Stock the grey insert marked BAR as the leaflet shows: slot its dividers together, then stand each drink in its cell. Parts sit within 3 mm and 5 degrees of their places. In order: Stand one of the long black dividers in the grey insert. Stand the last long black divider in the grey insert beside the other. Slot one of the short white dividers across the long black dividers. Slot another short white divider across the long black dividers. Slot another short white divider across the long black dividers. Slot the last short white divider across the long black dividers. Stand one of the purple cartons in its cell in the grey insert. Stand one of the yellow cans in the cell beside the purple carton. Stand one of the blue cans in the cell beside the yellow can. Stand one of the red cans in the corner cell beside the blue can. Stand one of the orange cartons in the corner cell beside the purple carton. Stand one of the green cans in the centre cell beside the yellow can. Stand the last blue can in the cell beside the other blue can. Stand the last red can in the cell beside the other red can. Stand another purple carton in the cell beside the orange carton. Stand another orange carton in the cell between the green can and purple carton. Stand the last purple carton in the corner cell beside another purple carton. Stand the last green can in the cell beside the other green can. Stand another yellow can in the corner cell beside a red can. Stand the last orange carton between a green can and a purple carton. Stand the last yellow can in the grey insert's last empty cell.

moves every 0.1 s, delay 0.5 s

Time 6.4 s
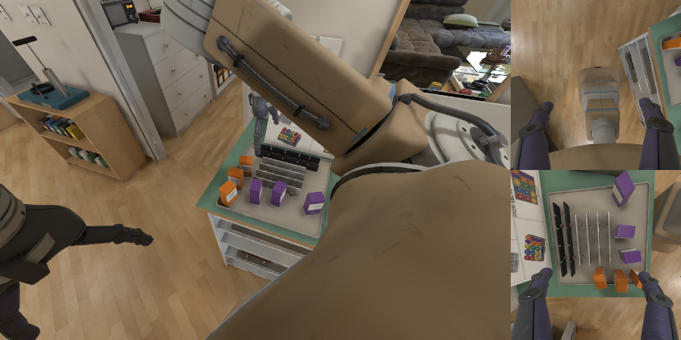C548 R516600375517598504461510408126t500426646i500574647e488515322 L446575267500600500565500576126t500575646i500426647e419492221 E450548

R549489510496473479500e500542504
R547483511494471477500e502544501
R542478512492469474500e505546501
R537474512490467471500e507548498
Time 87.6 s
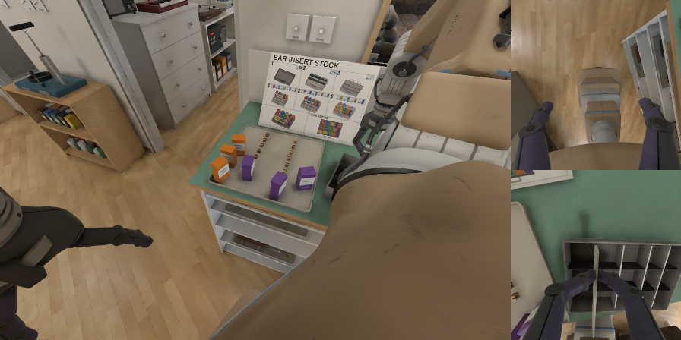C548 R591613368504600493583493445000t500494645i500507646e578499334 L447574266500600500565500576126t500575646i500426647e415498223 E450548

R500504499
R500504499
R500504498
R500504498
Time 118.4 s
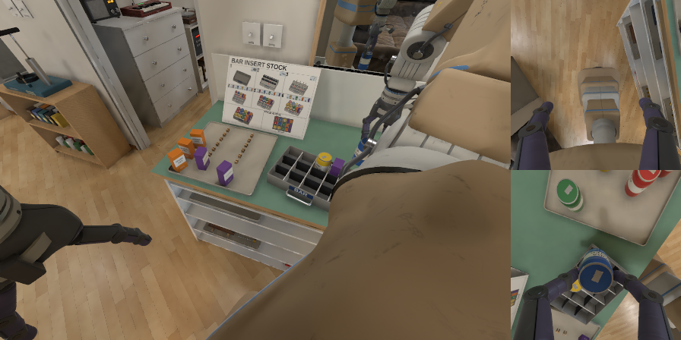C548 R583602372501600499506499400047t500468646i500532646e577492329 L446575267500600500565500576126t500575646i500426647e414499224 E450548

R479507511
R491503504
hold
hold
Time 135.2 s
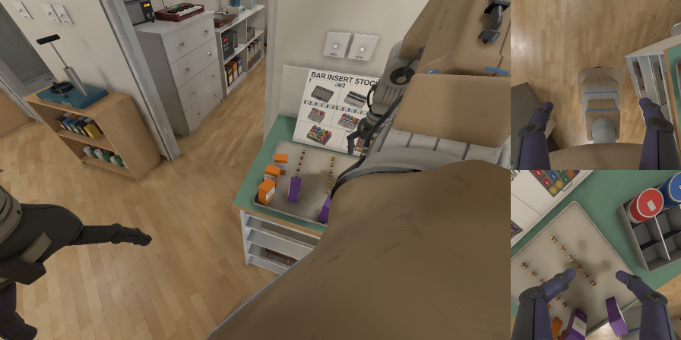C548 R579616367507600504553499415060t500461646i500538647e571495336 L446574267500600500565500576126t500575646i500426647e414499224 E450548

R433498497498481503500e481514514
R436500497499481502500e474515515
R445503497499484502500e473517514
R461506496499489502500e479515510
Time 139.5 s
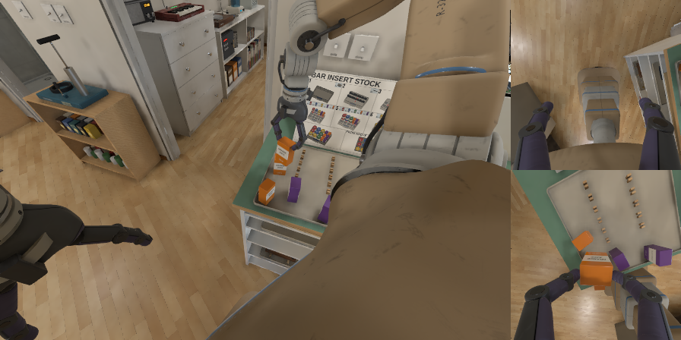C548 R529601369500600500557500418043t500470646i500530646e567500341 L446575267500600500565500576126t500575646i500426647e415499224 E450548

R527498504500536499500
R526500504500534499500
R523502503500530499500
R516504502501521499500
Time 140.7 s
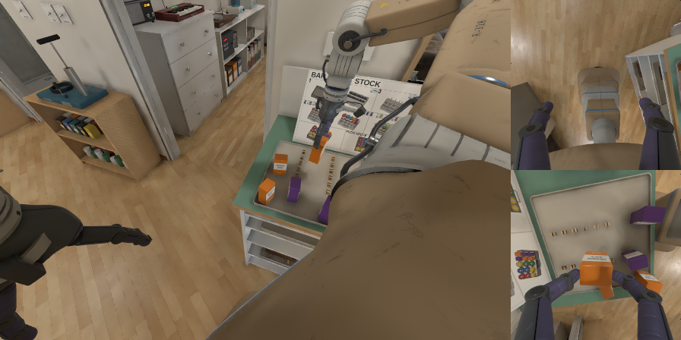C548 R554604374500600500446500416043t500470646i500530646e585509336 L446575267500600500565500576126t500575646i500426647e414500224 E450548

B481493500
B474490500
B466488500
B459485500
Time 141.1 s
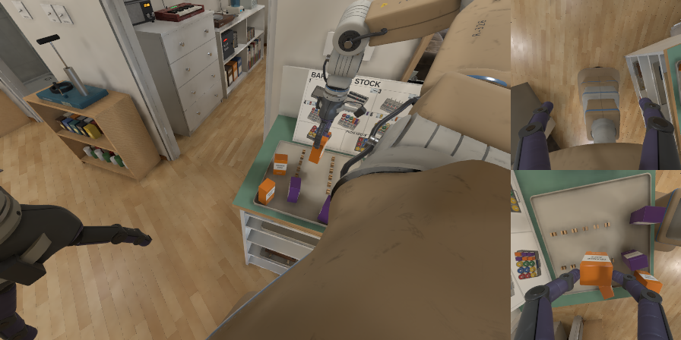C548 R554604374500600499446500416043t500470646i500530646e586509336 L446575267500600500565500576126t500575646i500426647e415500224 E450548

B453483500
B447481500
B444480500
B439478500
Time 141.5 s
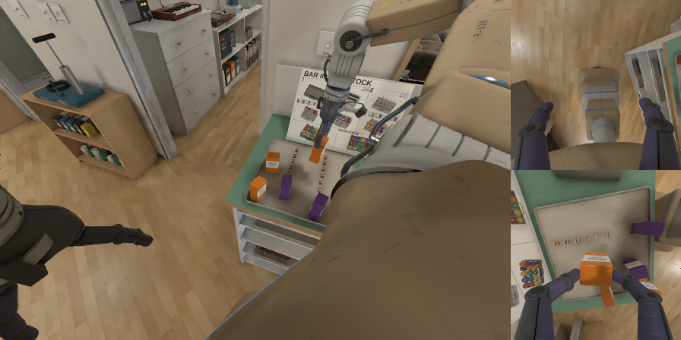C548 R555604374500600500446500416043t500470646i500530646e586509335 L447575267500600500565500576126t500575646i500426647e415499224 E450548

B436477500
B434476500
B434476500
B433476500
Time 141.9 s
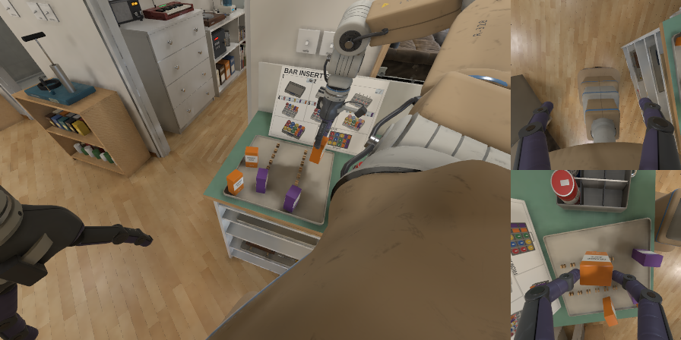C548 R554604374500600500446500416043t500470646i500530646e586509336 L446575267500600500565500576126t500575646i500426647e415499224 E450548

B434476500
B439477500
B440478500
B446481500
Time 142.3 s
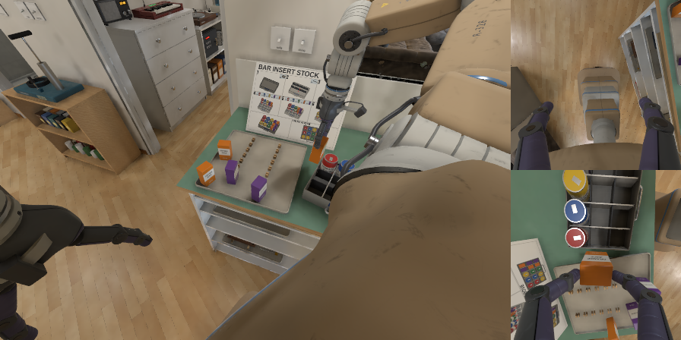C548 R554604374500600500446500416043t500470646i500530646e585509336 L446575267500600500565500576126t500575646i500426647e414499224 E450548

B450482500
B456484500
B461486500
B469488500
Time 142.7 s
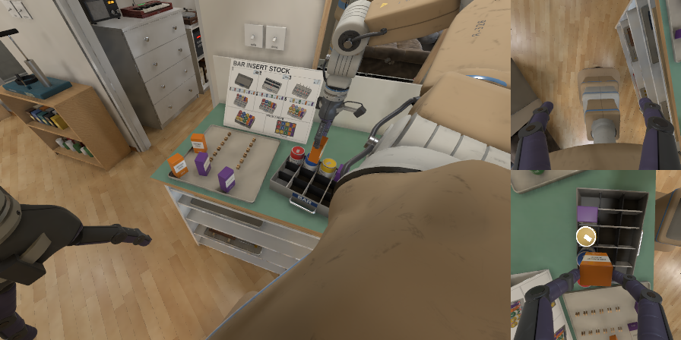C548 R554604374500600500446500416043t500470646i500530646e584509336 L446575267500600500565500576126t500575646i500426647e413500224 E450548

B477491500
B485495500
B493498500
hold
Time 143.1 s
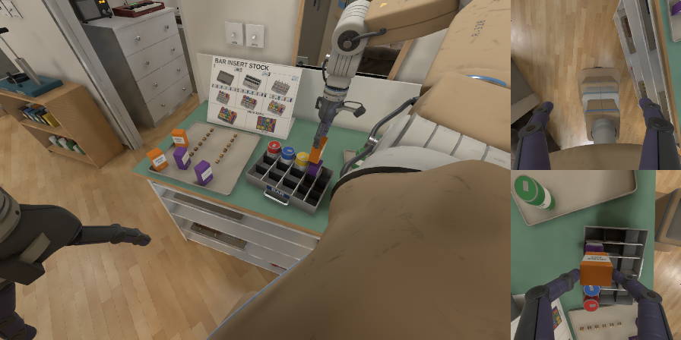C548 R554604374500600500446500416043t500470646i500530646e584509337 L446575267500600500565500576126t500575646i500426647e413500224 E450548

hold
hold
hold
hold
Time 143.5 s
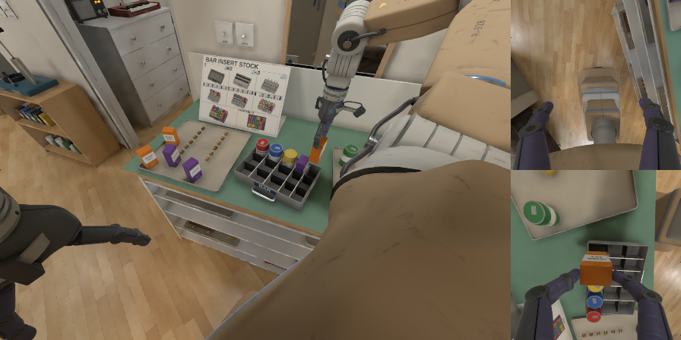C548 R553604374500600500446500416043t500470646i500530646e584509337 L445575267500600500565500576126t500575646i500426647e413500224 E450548

hold
hold
R501501495
R503504493
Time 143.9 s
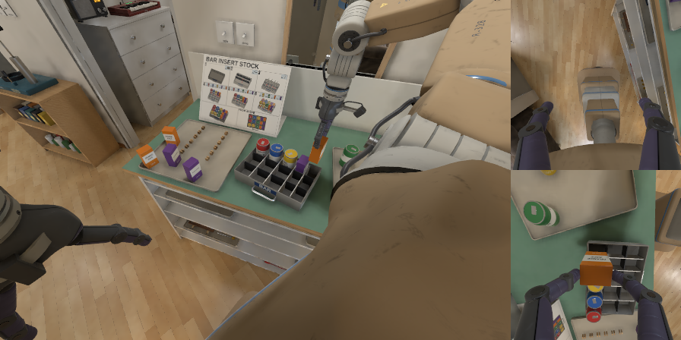C548 R554604374500600500446500416043t500470646i500530646e585509336 L446575267500600500565500576126t500575646i500426647e414500224 E450548

R502502495
hold
hold
R500498498
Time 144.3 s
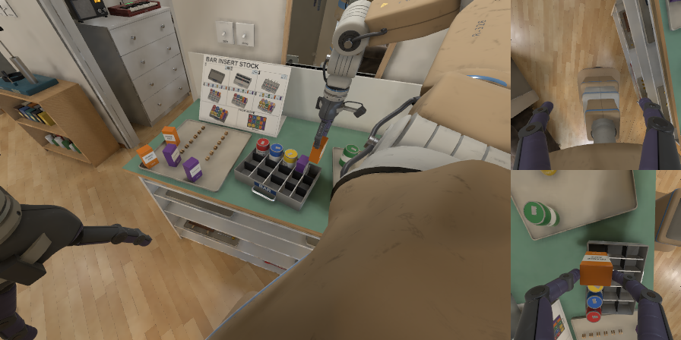C548 R554604374500600500446500416043t500470646i500530646e586509336 L446575267500600500565500576126t500575646i500426647e414500224 E450548

hold
hold
hold
hold
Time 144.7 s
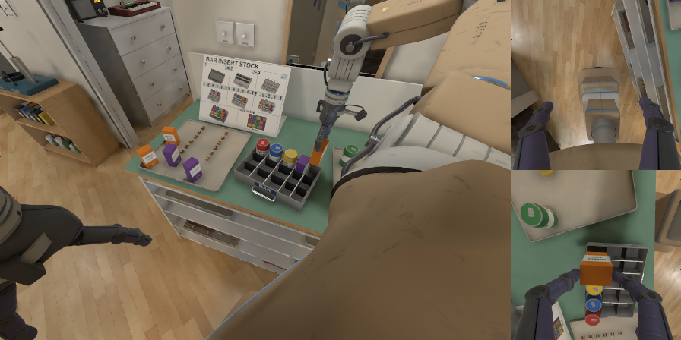C548 R555605373500600500446500416043t500470646i500530646e586510336 L446575267500600500565500576126t500575646i500426647e414500224 E450548

hold
R500503497500501500500
R500509496501501500500
R501514497
R501517498
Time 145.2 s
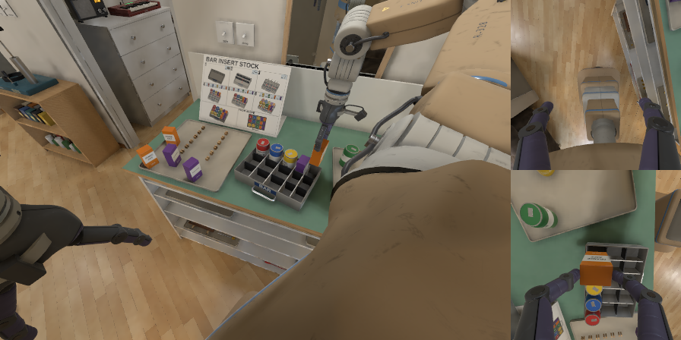C548 R555605373500600500446500416043t500470646i500530646e586510336 L446575267500600500565500576126t500575646i500426647e414500224 E450548

R501516498
R500514498
R500511498
R501508498
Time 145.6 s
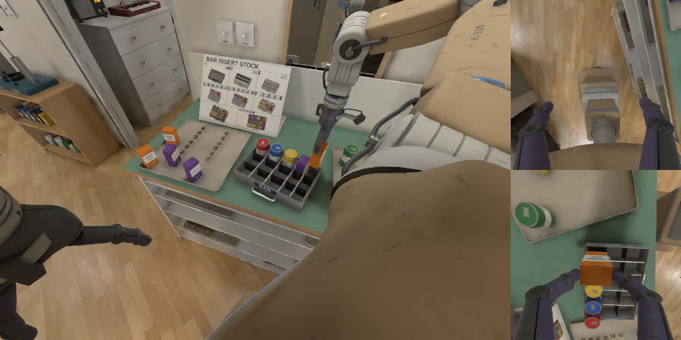C548 R555610372500600500445500416043t500470646i500530646e587512337 L446575267500600500565500576126t500575646i500426647e414500224 E450548

R501508498
R500509498
R500510499
R500511498
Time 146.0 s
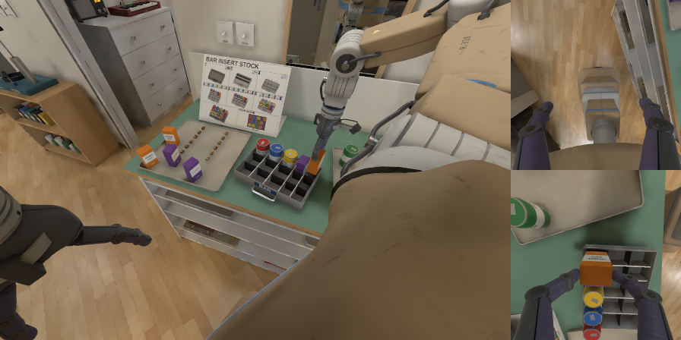C548 R555617372500600500445500416043t500470646i500530646e587517339 L446575267500600500565500576126t500575646i500426647e414500224 E450548

R501512498
R501513499
R501510499
R501506498
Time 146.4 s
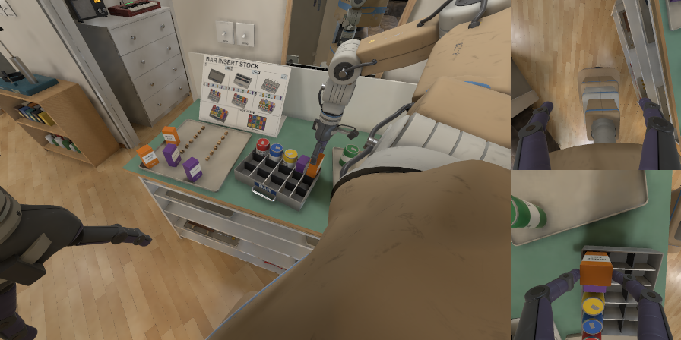C548 R555622372500600500445500416043t500470646i500530646e587521340 L446575267500600500565500576126t500575646i500426647e414500224 E450548

R501502498
hold
hold
hold
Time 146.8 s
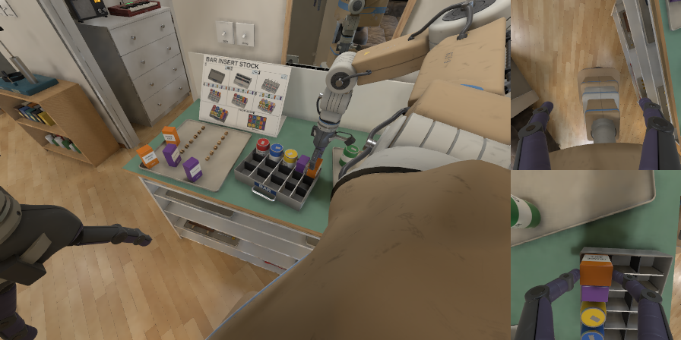C548 R555628372500600500445500416043t500470646i500530646e587525341 L446575267500600500565500576126t500575646i500426647e414500224 E450548

hold
hold
hold
R500500499
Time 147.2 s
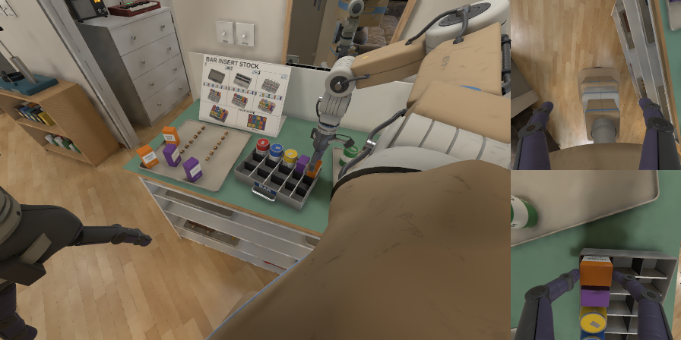C548 R555629372500600500445500416043t500470646i500530646e587526341 L446575267500600500565500576126t500575646i500426647e414500224 E450548

R499502499t500507498i500490498
Rt500502500i500497500
R500499498t500499500i500501500
Rt500497500i500503500
Rt500496500i500504500
hold
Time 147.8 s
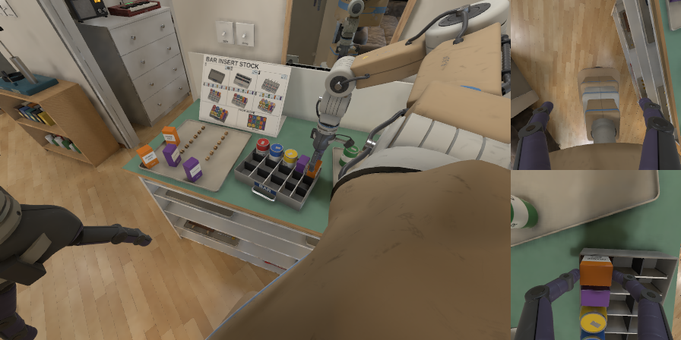C548 R555629372500600500445500416043t500470646i500530646e587527342 L446575267500600500565500576126t500575646i500426647e414500224 E450548

Rt500498500i500503500
Rt500498500
R501497499
R501491499
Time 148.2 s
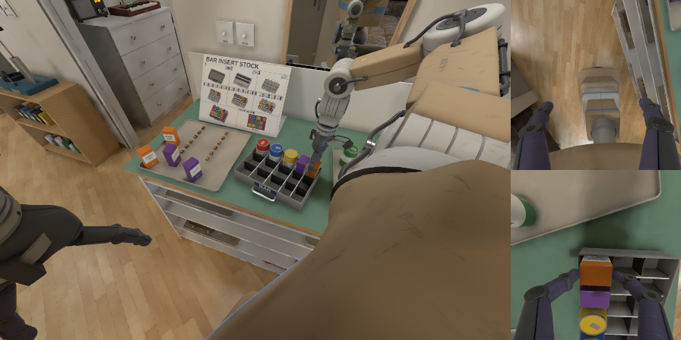C548 R554630372500600500445500416048t500467646i500532647e587528342 L446575267500600500565500576126t500575646i500426647e414500224 E450548

R502484499t500494500i500506500
R510476503500504501500
R521471507501510502500
R535475514502517503500
R547482520503523504500
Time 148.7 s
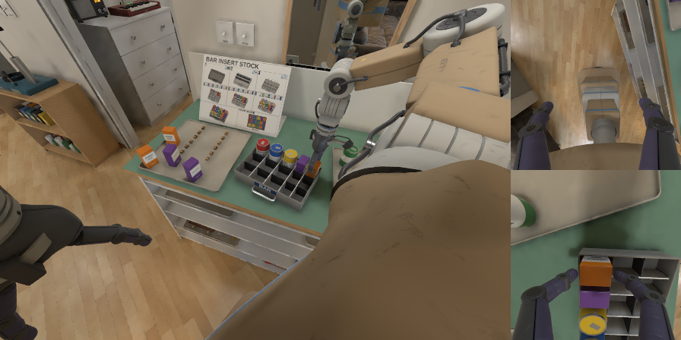C548 R555630372500600500445500416054t500464646i500535647e587527341 L446575267500600500565500576126t500575646i500426647e414500224 E450548

R553490524504526504500
R554495524505527503500
R549500521505525502500
R542503518504521501500
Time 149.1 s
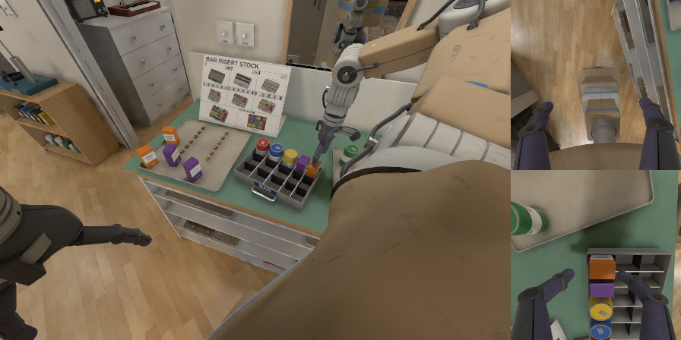C548 R561620375498600502437500423065t500459646i500540647e589515337 L446575267500600500565500576126t500575646i500426647e414500224 E450548

R530506512503515500500
R516507506502508500500
R506504502502503500500
R502500499
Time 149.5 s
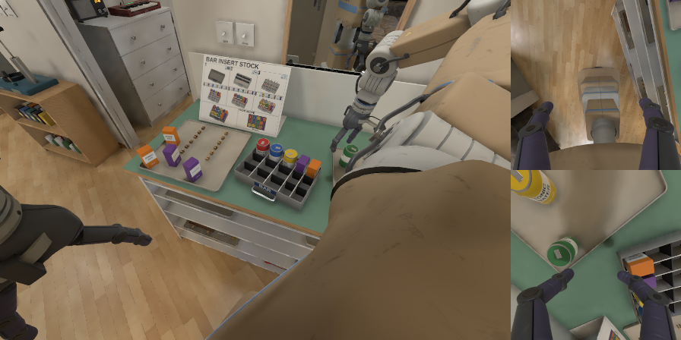C548 R583617386494599509412499452066t500458646i500541647e592515333 L446575267500600500565500576126t500575646i500426647e414500224 E450548

hold
hold
hold
hold
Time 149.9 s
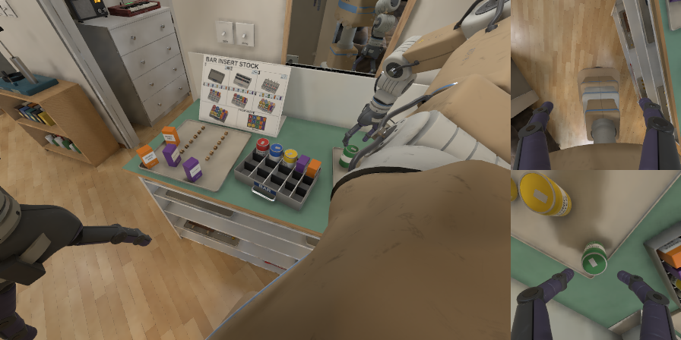C548 R594620391495599513405499470066t500458646i500541647e593519333 L446575267500600500565500576126t500575646i500426647e414500224 E450548

hold
R499507499
R498516499
R499519499
R500518499
R500513498
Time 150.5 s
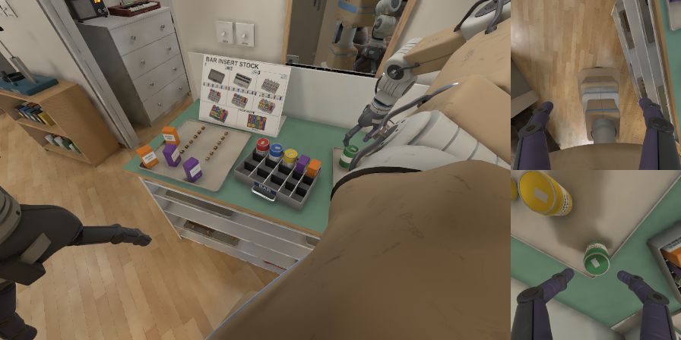C548 R594620391495599514405500470066t500458646i500541647e594519333 L446575267500600500565500576126t500575646i500426647e414500224 E450548

R500508498500501499500t500506500i500494500
Rt500512500i500488500
Rt500501500i500498500
Rt500505499i500493499
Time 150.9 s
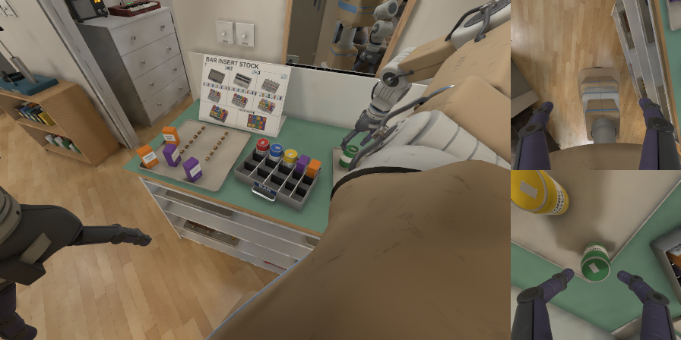C548 R594627391495599513405500470066t500458646i500541647e593524336 L446575267500600500565500576126t500575646i500426647e414500224 E450548

Rt500508498i500487497
Rt500515497i500480495
Ri500482496
Rt500513498i500482496
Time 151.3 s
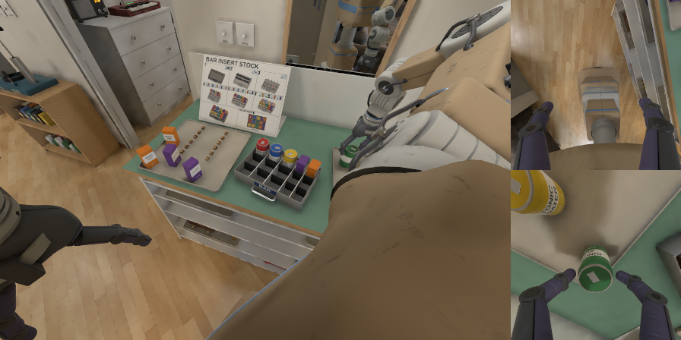C548 R594630391496599513404500471052t500466646i500534647e593526336 L446575267500600500565500576126t500575646i500426647e414500224 E450548

R500497498
R500490498
R500479498
R500460499
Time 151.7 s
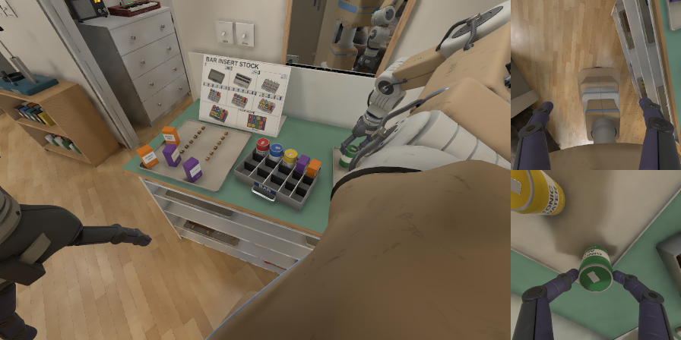C548 R594630391496599513404500471047t500467646i500531646e593526336 L446575267500600500565500576126t500575646i500426647e414500224 E450548

R498446499
R485445499
R469454500500499501500
R453470500
R442484498
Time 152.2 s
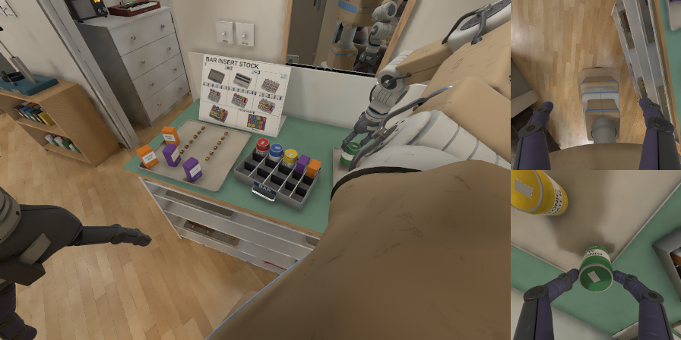C548 R594622391496599513404501471047t500468646i500532646e593520334 L446575267500600500565500576126t500575646i500426647e414500224 E450548

R435493492
R432497486
R430498477e483503515
R430498470500499501500e478501516
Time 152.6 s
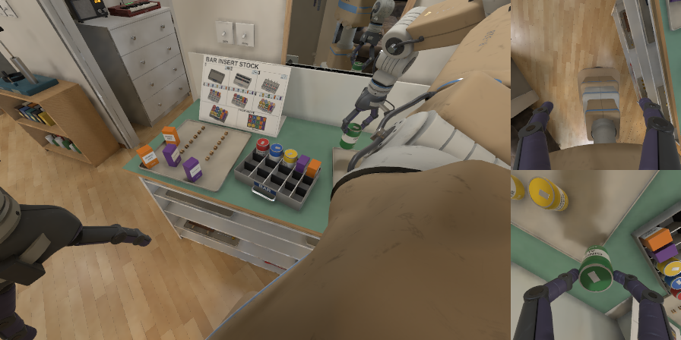C548 R582603392496599514405500470047t500468646i500532646e591510331 L446575267500600500565500576126t500575646i500426647e414500224 E450548

R434499465e475499516
R443502466e472497515
R459506472
R478508483
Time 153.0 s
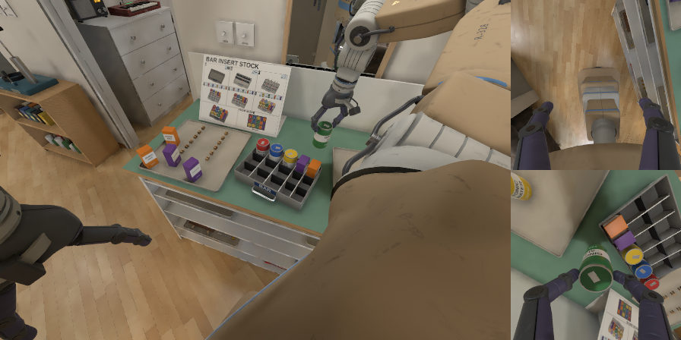C548 R553602387497599514405501470047t500468646i500532646e585510337 L446575267500600500565500576126t500575646i500426647e414499224 E450548

R491504492
R498500497
R499498498
hold
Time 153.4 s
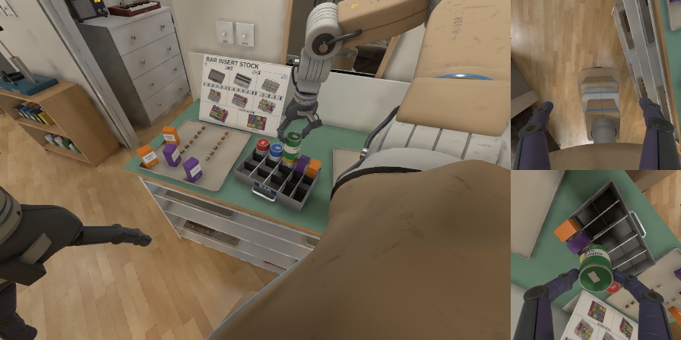C548 R529604374497599514405502469047t500468646i500532646e574509343 L446575267500600500565500576126t500575646i500426647e415499224 E450548

hold
hold
hold
hold
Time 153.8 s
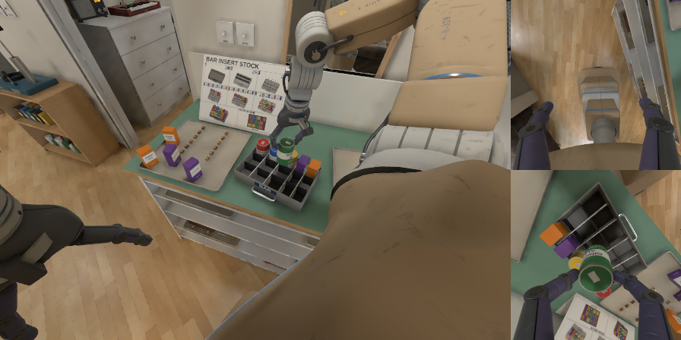C548 R526606372496599514405500469047t500468646i500532646e573509344 L446575267500600500565500576126t500575646i500426647e414499224 E450548

R501502499500499500500
R502507499500499499500
R502513498
R501517498
R500519498
R500519499
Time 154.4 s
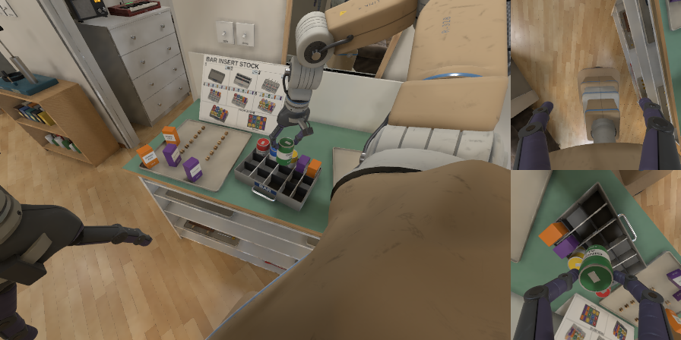C548 R526606372496599513405500468047t500468646i500532646e573510344 L446575267500600500565500576126t500575646i500426647e414499224 E450548

R501519499
R501518498
R500517498
R500516498
